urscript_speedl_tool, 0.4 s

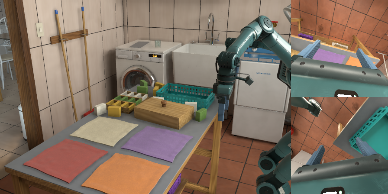R 495 533 1734, 0 100 0, -91 0 -41, 95. L 300 474 1084, 0 100 0, -38 0 -92, 110. Base. Camera 693, 0 35 94, 100 1 0

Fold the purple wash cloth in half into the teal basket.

speedl(in_tool([-0.015, 0.021, 0.000, 0.01, 0.00, 0.73]), a=5) # right
rq_move(44) # right
speedl(in_tool([0.000, 0.000, 0.000, 0.00, 0.00, 0.00]), a=5) # left
rq_move(0) # left
set_base([0.000, 0.000, 0.000])
